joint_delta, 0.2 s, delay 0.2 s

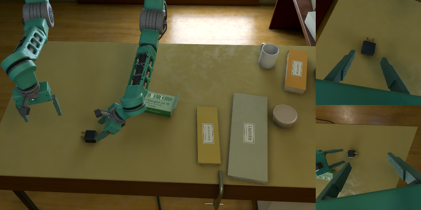R joints 6 -43 85 68 125 142 119, 390 -274 256, 0 0 -100, 0 -100 0, 104. L joints -24 -8 38 53 69 -96 -60, 373 -101 66, -19 -62 -77, -96 29 0, 71. Torso joints 186. Base. Camera 1180 -16 1213, -60 12 -79, 23 97 -2

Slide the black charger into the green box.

L459562438440473588452500 B500500500
